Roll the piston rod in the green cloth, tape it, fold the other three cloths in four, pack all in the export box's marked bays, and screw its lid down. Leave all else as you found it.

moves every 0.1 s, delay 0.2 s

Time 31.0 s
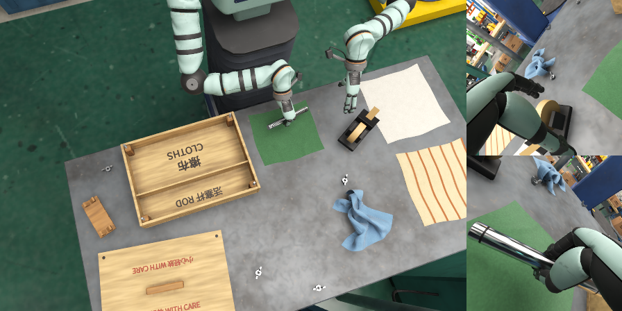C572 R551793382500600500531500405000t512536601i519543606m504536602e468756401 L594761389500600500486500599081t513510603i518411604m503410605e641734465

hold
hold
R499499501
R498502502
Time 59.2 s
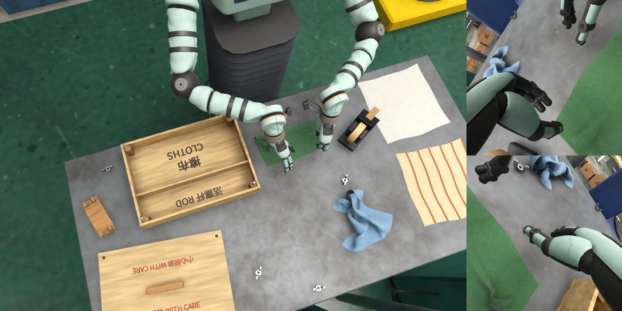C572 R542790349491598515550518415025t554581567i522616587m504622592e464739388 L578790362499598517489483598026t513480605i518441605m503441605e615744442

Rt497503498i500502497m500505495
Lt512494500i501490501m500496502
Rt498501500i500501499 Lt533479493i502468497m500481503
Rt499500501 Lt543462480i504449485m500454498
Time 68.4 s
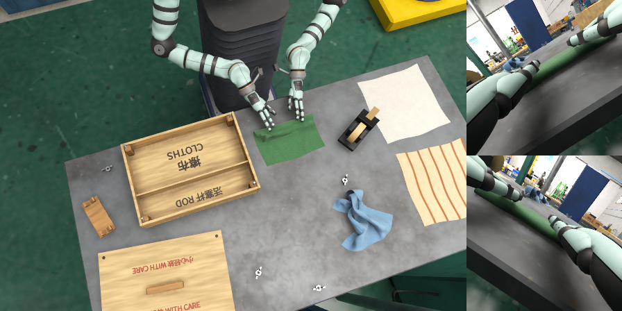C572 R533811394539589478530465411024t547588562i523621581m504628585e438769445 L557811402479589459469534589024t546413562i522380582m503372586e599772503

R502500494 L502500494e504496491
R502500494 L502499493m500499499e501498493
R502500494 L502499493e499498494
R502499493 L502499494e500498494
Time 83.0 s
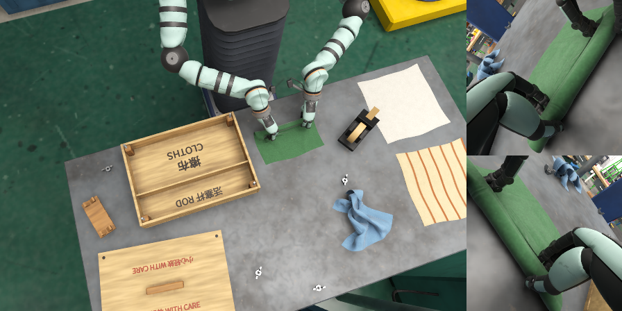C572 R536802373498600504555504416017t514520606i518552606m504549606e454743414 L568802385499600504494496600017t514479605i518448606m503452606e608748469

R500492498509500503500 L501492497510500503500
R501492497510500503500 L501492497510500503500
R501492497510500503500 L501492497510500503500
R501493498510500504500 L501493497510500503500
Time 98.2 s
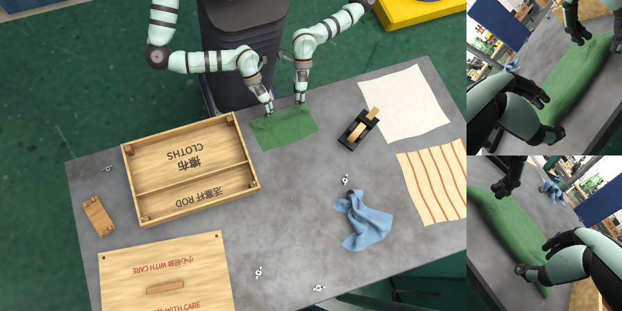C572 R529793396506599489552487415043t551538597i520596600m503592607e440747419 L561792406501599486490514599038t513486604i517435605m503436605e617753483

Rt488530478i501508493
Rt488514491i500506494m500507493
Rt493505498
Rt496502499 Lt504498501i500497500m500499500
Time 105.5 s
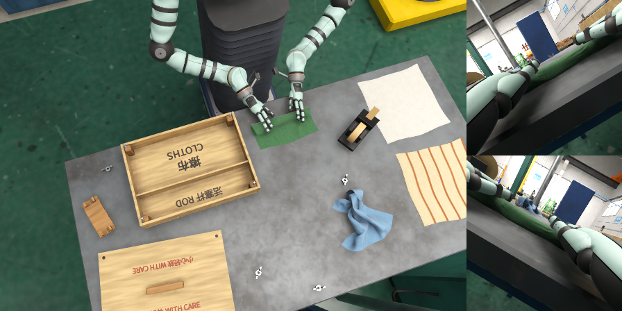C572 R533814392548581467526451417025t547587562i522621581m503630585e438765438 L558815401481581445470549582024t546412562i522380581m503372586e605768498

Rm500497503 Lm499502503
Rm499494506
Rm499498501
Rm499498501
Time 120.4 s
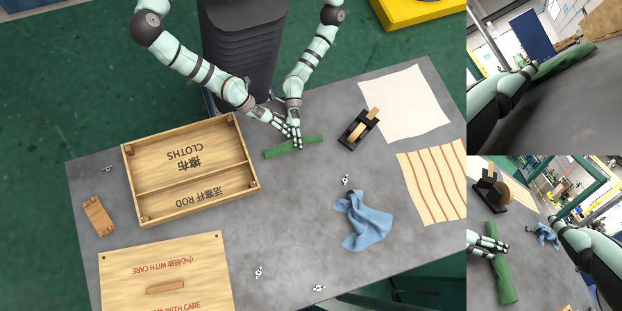C572 R530769366523596486582474449025t547587563i522621581m504629585e443693404 L555814372481581445470549582026t546413563i522379581m505369583e592762474

L503501492m498505506
L503501492m498505505
L503501494
Lm498505505
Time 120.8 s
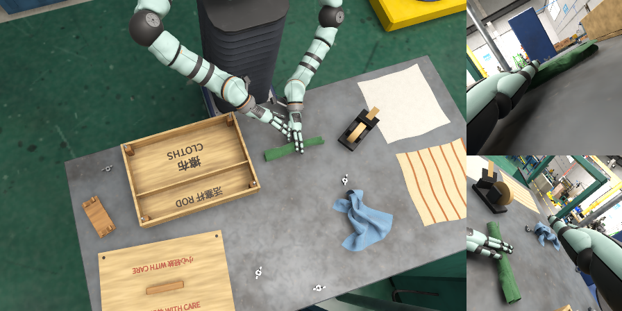C572 R530769366523596486582474449025t547587563i522621581m504629585e443693404 L556814368481581445470549582025t546413563i522379581m504370585e590761471

hold
hold
R501502502502500501500 Lm498502503
R501507502505500502500 Lm498502502
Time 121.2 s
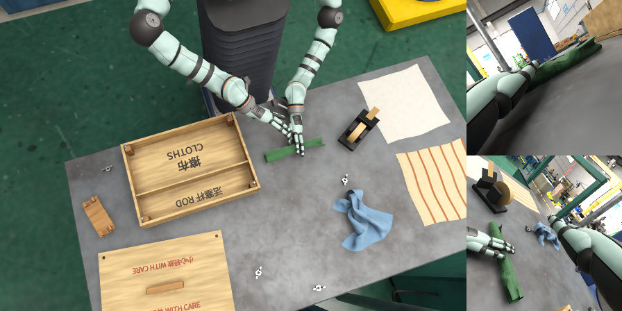C572 R530769366523596487582474449025t547587563i522621581m504629585e443693404 L557815367481581445470549582024t546413563i522379581m504373587e589760470

R501512502508500503500 L501501500m498502502
R501516503510499504500 L501501500
R501518503511499505500
R501517503511500505500 Lm498501502
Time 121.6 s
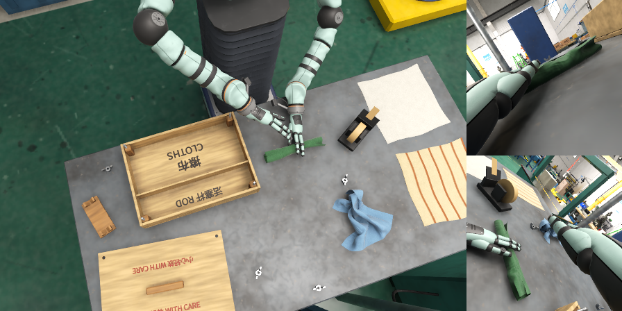C572 R530773367519598496583481447025t547587563i522621581m504629585e451690403 L557815367481581445470549582024t546413563i522379581m504372587e589760470

R501517503511500505500
R501517503510500505500
R501517503510500505500
R501518503509499504500
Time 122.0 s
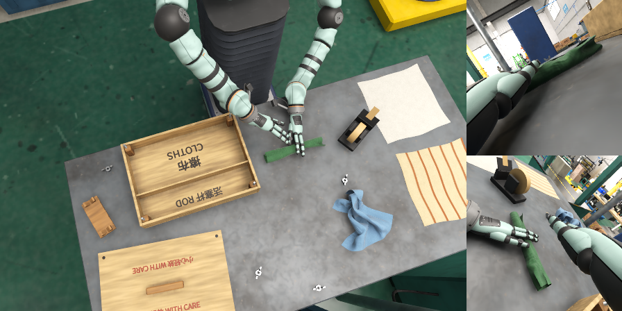C572 R530782368512598513584496446025t547587563i522621581m504629585e467686404 L557814367482581445470549582025t546413563i522379581m504370585e589760470

R501518502507498504500e520518501
R501518501505498504500e513521500 Lm498504504
R500519500503498504500e511521501
R500518500501498503500e509520501 Lm498504504
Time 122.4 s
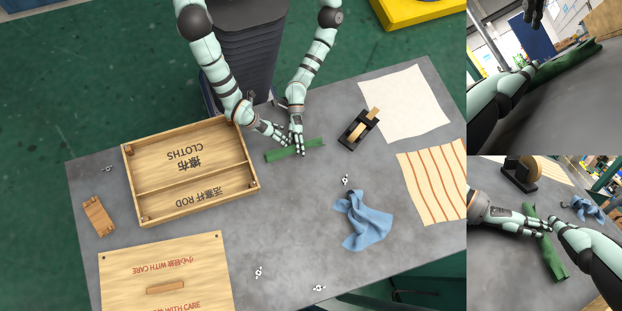C572 R531790369506597525585509448025t547587563i522621581m504629585e477693405 L557814367482581445471549582025t546413563i522379581m504370585e589760470

R501513500500498502500e505516501
R501507501500498501500e503512500
R501502501e502505501
Re501503500
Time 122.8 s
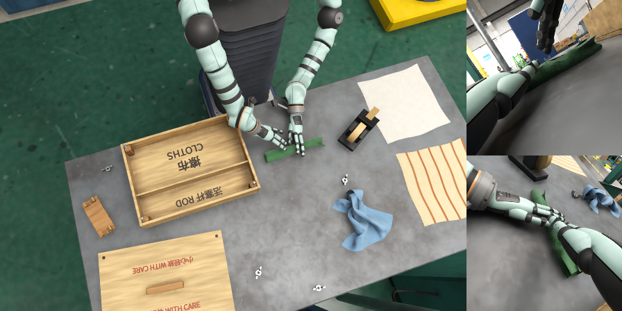C572 R531797369501596528587513452025t547587563i522621581m504629585e480699405 L557815367481581445470549582024t546413563i522379581m503372586e589760470

Lm498502502
hold
Lm498501502
R500500500
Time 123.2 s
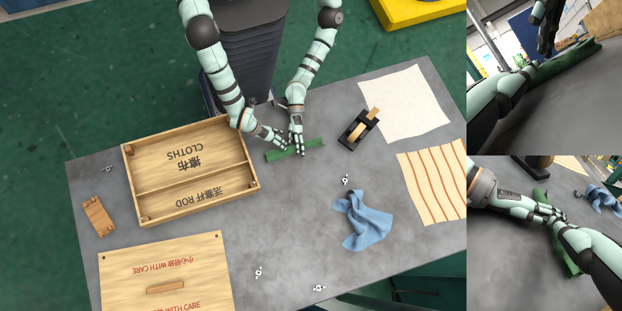C572 R531798369501596527587513452025t547587563i522621581m504629585e480699405 L557815367481581445470549582024t546413563i522379581m503372586e589760470

R500501500
R500502501e498505500 Lm499503504
R500502501e497506499
R500503500e497508499
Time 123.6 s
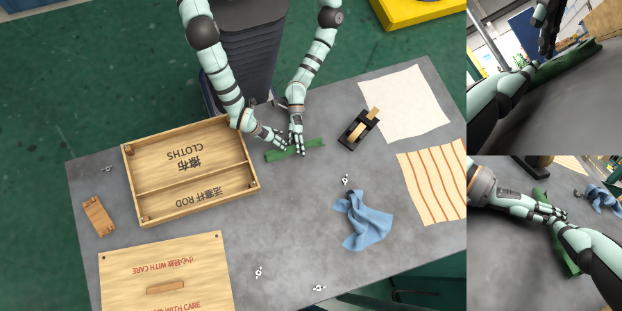C572 R531798369501596527587513452025t547587563i522621581m504629585e479700405 L557814367482581445470549582025t546413563i522379581m503369584e589760470

R500503500e498508499 Lm498503504
R500502500e499506500 Lm498504504
Re499504500 Lm498504505
Rm499498502 Lm498505505
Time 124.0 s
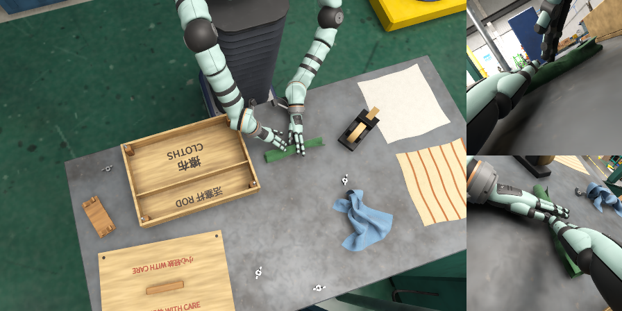C572 R531800368501596527587513452025t547587563i522621581m504630584e478703405 L557814367482581445470549582026t546413563i522379581m504369583e589760470

Lm498505505
hold
Rm499498503 Lm498504504
L501500501
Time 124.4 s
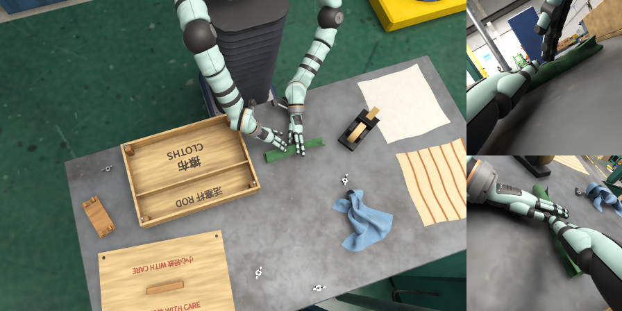C572 R531800368501596527587513452025t547587563i522621581m504630584e477703405 L557815367481581445470549582024t546413563i522379581m504373587e589760470

Rm500497504 L503494502m498502502
L506487502e514494499
R500499501 L509478503m500499499e522490500
Rm500497503 L511471505m501497497
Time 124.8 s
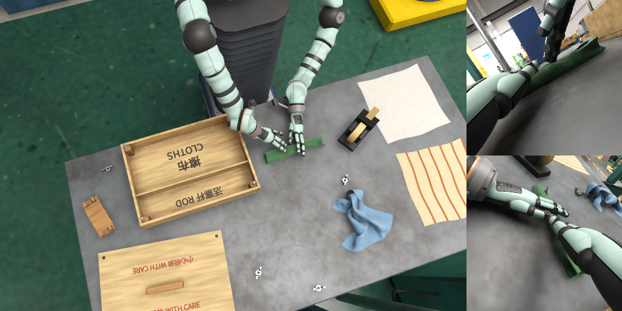C572 R531800368501596527587513452025t547587563i522621581m504630585e477703405 L558812367481582445470548582023t546413563i522379581m502375589e592759471

L513469508501502499500
Rm499497503 L515471511502503497500m501498498
L516474513502504496500m501499499
L517476515503505495500
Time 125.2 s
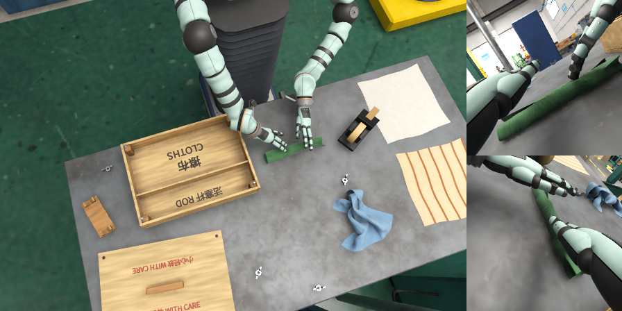C572 R531800368501596527587513452025t547587563i522621581m504629585e477703405 L564800371482583447473547584024t546413563i522379581m503372586e605754473

L518477517504506495500e532473504
Rm500497503 L517478518504506494500e531471504
L518478518504506494500e528471505
L518479518504506494500e526470506
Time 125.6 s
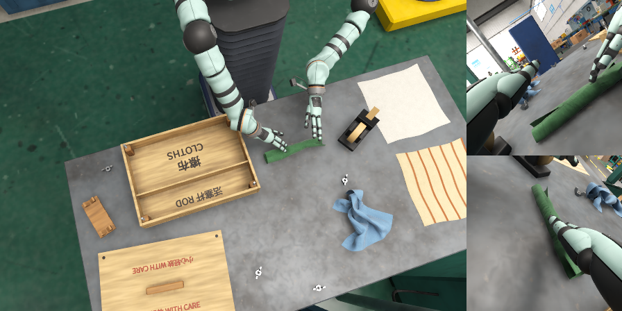C572 R531800368501596527587513452025t547587563i522621581m503629586e477703405 L571790378485587453484545588024t546413563i522379581m504372586e619744476

L518478518504506494500
L518478518504506494500
L518479517504507494500
L519480517504507494500
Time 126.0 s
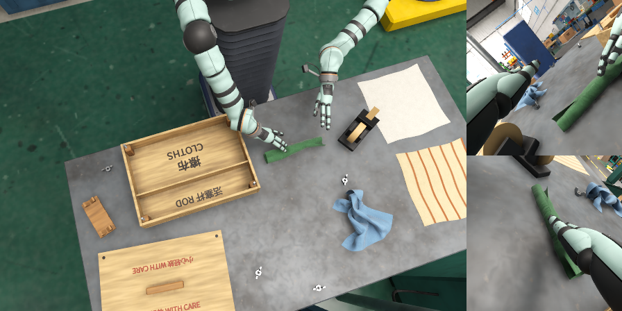C572 R531800368501596527587513452025t547587563i522621581m504629585e477703405 L580782386489591459496541591024t546413563i522379581m504372586e630731480

L522480515502507495500
L524482513501508496500
L527485511500510497500
L529487509499510498500
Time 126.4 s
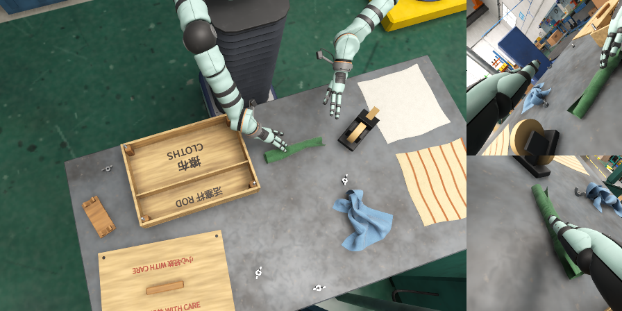C572 R531800368501596527587513452025t547587563i522621581m504629585e477703405 L589774393492593463509537592024t546413563i522379581m504372586e638717486

L531490506498510499500
L531492503497511501500
L532494502496511502500
L532495501495511502500
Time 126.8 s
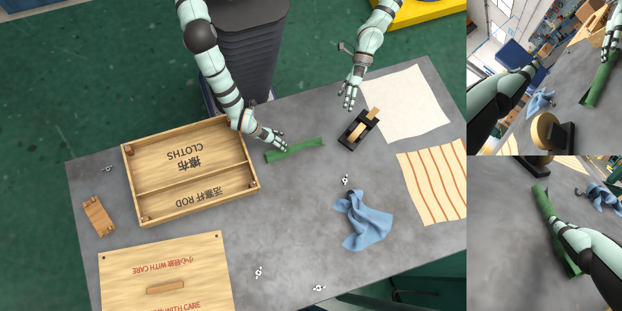C572 R531800368501596527587513452025t547587563i522621581m504629585e477703405 L603770396487592462524540588024t546413563i522379581m504372586e641708494

L532495501496511502500
L532495501496511502500
L531495500495511502500e499506497
L531495500495511502500e497508492
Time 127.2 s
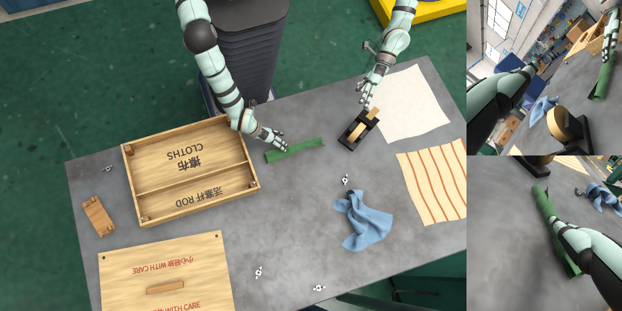C572 R531800368501596527587513452025t547587563i522621581m503629586e477703405 L618768396478588459538547580024t546413563i522379581m504372586e642704495

Rm500498504 L532496501496511502500e495509487
L530494501496511502500
L521497501497508502500
L512496501498505501500
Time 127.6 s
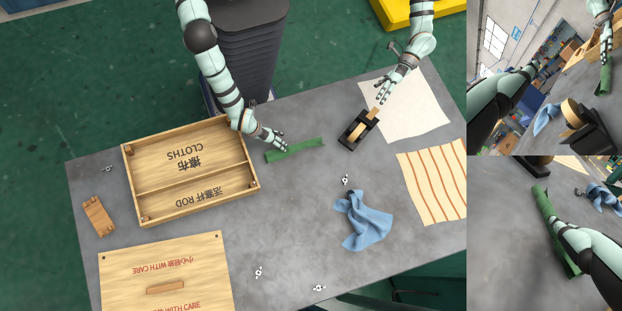C572 R531800368501596527587513452025t547587563i522621581m503629585e477703405 L632767396468585457549553569024t546413563i522379581m504372586e640708491

L505497501
Rm501497503
hold
hold
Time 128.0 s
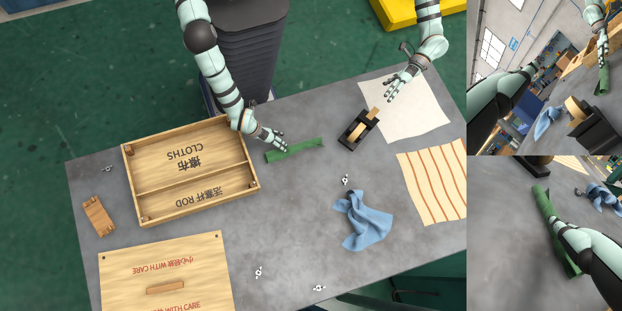C572 R531800368501596527587512452025t547587563i522621581m503629586e477703405 L636766396465584457552555566024t546413563i522379581m504372586e639710488

hold
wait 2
L497497501
Rm500497503
hold
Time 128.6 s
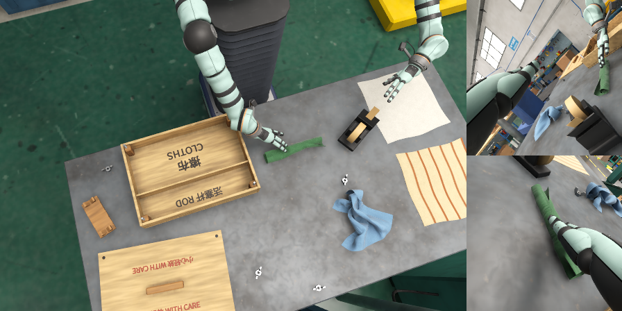C572 R531800368501596527587513452025t547587563i522621581m504629586e477703405 L635766396465584457552555566024t546413563i522379581m504372586e639710488

hold
hold
Lt503502501i500501502
Lt516516510i499508509m500505505
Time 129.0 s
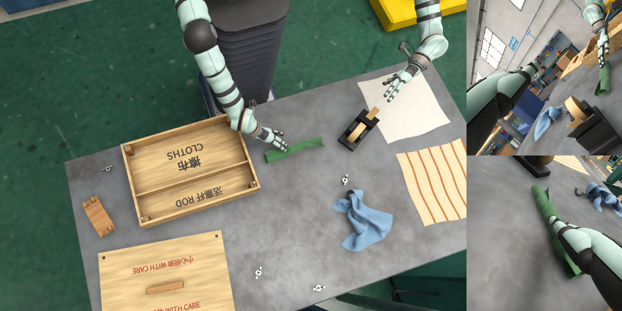C572 R531800368501596527587513452025t547587563i522621581m504629586e477703405 L635766396465584457551555566024t546413563i522379581m504372586e640710488

Lt518540525i497519517m500517513
Lt501565537i496527519m500526516
Lt465579535i497520514m500531514
Lt454565520i498516508m500524508
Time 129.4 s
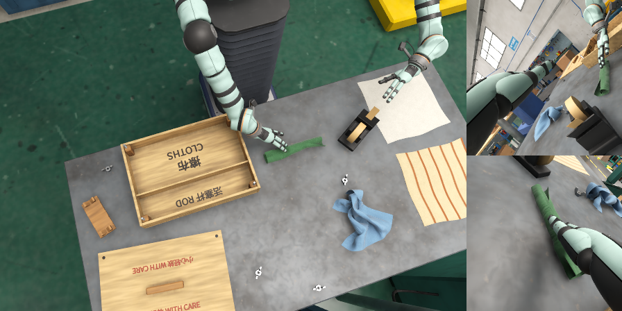C572 R531800368501596527587513452025t547587563i522621581m504629586e477703405 L635766396465584457551555566041t564444584i520395596m504386597e640710488

Lt462540506
Lt481520498
Lt492509498
Lt493504499
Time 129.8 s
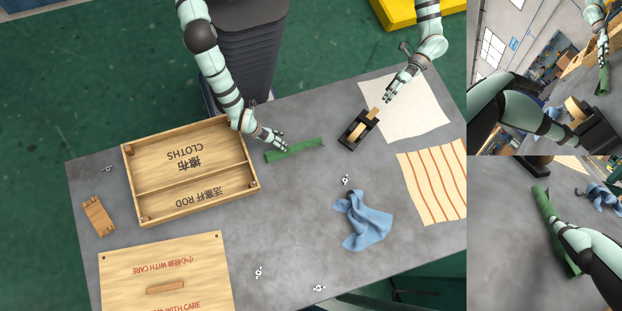C572 R531800368501596527587513452025t547587563i522621581m504629586e477703405 L635766396465584457551555566081t519507605i518411604m504409605e640710488

Rm499498503 L498499500t495493501i500509501m500506500
L497501499t497489501i500515501m500512500
L497502499t499487501i500514501m500512500
Rm500497503 L497502499i500512500m500512500
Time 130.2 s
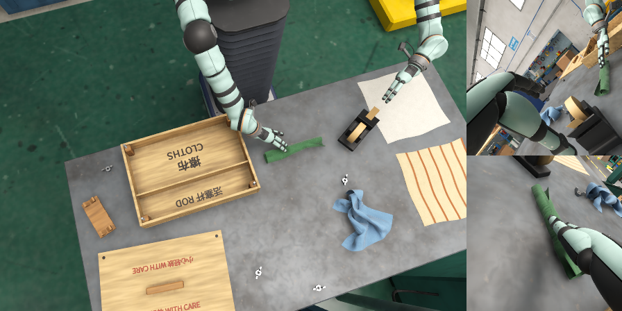C572 R531800368501596527587513452025t547587563i522621581m503629585e477703405 L635767396465583457552555566076t513506604i518419605m504415605e639710488

Rm500498502 L497502499t500494499i500512500m500512500
L496502499499500500500t500496498i500511500m500512500
Rm500498503 L496501498t500492499i500512500m500512500
L496502498t500489500i500505500m500512500
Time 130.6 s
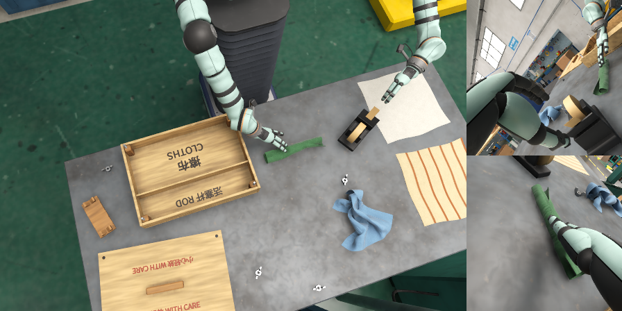C572 R531800368501596527587513452025t547587563i522621581m503629585e477703405 L634768395465583457551556565048t513494605i518436606m504432605e639712487

L497502499t500488500i500505500m500505500
Rm501497503 L497502499t500489500m500505500
L497502499t500498499i500505499m500502499
Rm501497502 L497502499t499500500i500501500m500503500
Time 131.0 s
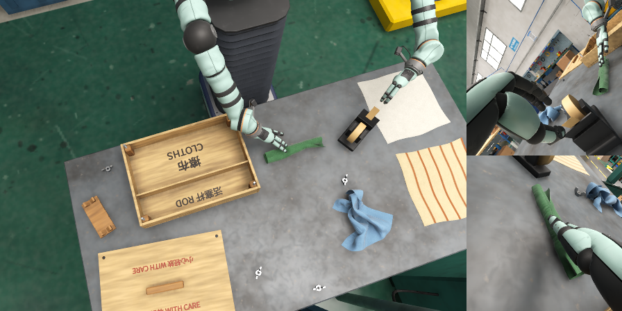C572 R531800368501596527587513452025t547587563i522621581m503629586e477703405 L633770394465583457551556565030t513483605i518441606m504439606e638713486

L496502499t499500500m499500500
L496502499t500494499i500503499m500502499
L497501499t500498500i500499500m500501500
L497501499t500498500i500501500
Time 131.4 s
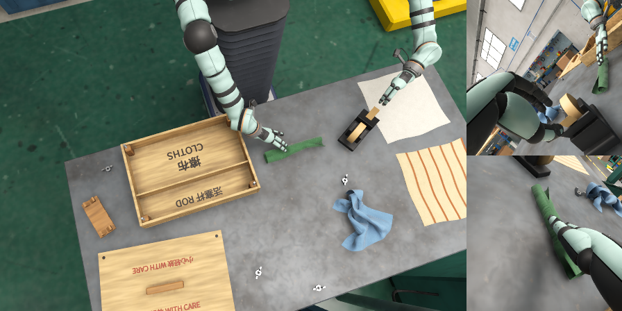C572 R531800368501596527587513452025t547587563i522621581m504628585e477703405 L633772393465583457551556565026t512481604i518443605m503442605e637714485

L496502499499500500500t501493499i500504499m500503500
L496502498t500499500i500501500m499500500
Rm499498503 L496502498i500498500m500499500
L497502499
